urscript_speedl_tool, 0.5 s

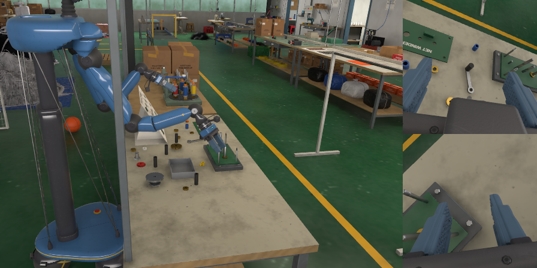R 113 685 1530, 58 77 -27, -43 2 -90, 50. L -157 513 2004, 84 54 5, 22 -25 -94, 94. Base. Camera 1621, 1 37 93, 100 -3 0

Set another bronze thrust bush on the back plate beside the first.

speedl(in_tool([-0.032, 0.231, -0.009, -0.25, -0.01, 0.24]), a=5) # right
rq_move(117) # right
speedl(in_tool([0.000, 0.000, 0.000, 0.00, 0.00, 0.00]), a=5) # left
rq_move(0) # left
set_base([0.000, 0.000, 0.000])
